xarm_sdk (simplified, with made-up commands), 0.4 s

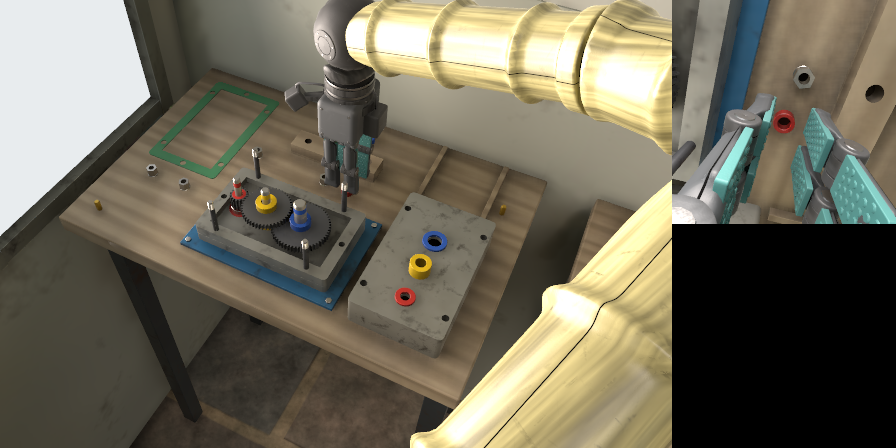R 746 -187 48, -1 0 -100, 96 -26 -1, 25. Camera 116 -295 707, 62 12 -77, 20 -98 0
arm.set_servo_cartesian([746.3, -187.3, 47.6, -179.6, 0.3, 74.8])
arm.set_gripper_position(187)

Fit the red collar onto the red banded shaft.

arm.set_servo_cartesian([746.1, -187.6, 20.8, -179.5, 0.2, 74.9])
